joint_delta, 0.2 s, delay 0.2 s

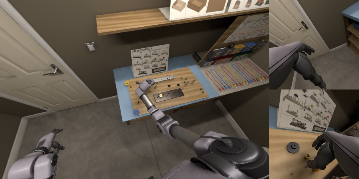R joints 19 1 66 -38 -66 70, 564 -379 80, 4 -8 -100, 50 -86 9, 48, tips 15 15 124, 23 78 125, 5 78 125, -14 78 122, -35 79 110. L joints -9 36 122 26 -72 19, 439 389 206, 0 0 -100, -100 0 0, 96, tips 15 12 123, 26 -105 124, 5 -106 125, -16 -106 122, -40 -102 103. Torso joints 797. Base. Head -29 62. Camera 216 -32 871, 41 -23 -88, -49 -87 0

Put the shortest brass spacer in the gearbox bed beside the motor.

R509505437488544535491t500505500i500495500m500495500r500495500l501496500 L500501500501500500500t500500500 B500500500 E500499
